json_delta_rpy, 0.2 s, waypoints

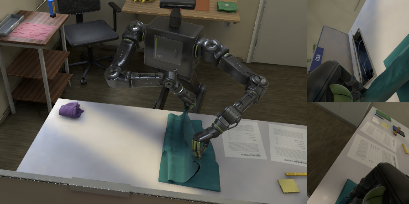R 199 179 847, -16 -5 -99, -27 96 0, 0, tips 14 37 125, 21 50 126, 4 51 126, -13 47 122, -28 49 109. L 587 370 915, 42 10 -90, -42 90 -9, 0, tips 14 -45 124, 23 -55 127, 4 -45 124, -13 -47 122, -28 -49 109. Base. Camera 1703 622 2027, -74 -32 -60, -42 91 4

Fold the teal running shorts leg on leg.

{"right": {"position": {"x": -3.4, "y": 9.5, "z": -12.0}, "rotation": {"roll": 0.3, "pitch": -1.0, "yaw": 0.0}, "thumb": {"thumb_x": 9.5, "thumb_y": 52.6, "thumb_z": -34.0}, "index": {"index_x": -3.9, "index_y": -29.5, "index_z": -16.8}, "middle": {"middle_x": 1.5, "middle_y": -15.7, "middle_z": -9.2}, "ring": {"ring_x": 0.1, "ring_y": 0.3, "ring_z": -0.3}, "little": {"little_x": 0.2, "little_y": 0.5, "little_z": -0.2}}, "left": {"position": {"x": -4.4, "y": 17.1, "z": -22.6}, "rotation": {"roll": -0.4, "pitch": -0.3, "yaw": 0.0}, "thumb": {"thumb_x": 9.0, "thumb_y": -44.1, "thumb_z": -31.9}, "index": {"index_x": -5.1, "index_y": 34.1, "index_z": -17.6}, "middle": {"middle_x": 1.7, "middle_y": 10.0, "middle_z": -6.3}, "ring": {"ring_x": 0.0, "ring_y": 0.1, "ring_z": 0.0}, "little": {"little_x": 0.1, "little_y": 0.0, "little_z": 0.0}}, "base": {"forward": 0.0, "left": -0.1, "turn_left": 0.0}}
